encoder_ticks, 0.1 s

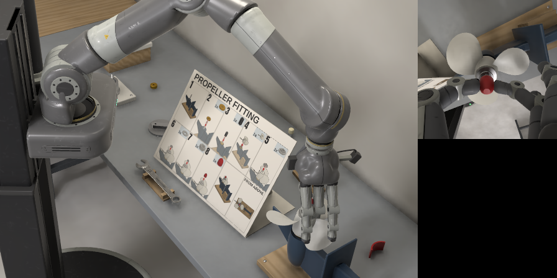R joints -2 48 -43 81 14 75 17, 643 -270 234, 2 -1 -100, 9 -100 1, 19, tips 0 -23 157, 30 95 176, 0 19 159, -30 95 176. Torso joints 822. Base. Camera 318 -1370 1308, 6 78 -62, 100 -3 5
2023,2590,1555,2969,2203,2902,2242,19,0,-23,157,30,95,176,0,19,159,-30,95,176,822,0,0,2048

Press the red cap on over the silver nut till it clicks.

2023,2590,1555,2971,2202,2902,2243,3,0,-7,149,30,95,176,0,-7,145,-30,95,176,822,0,0,2048
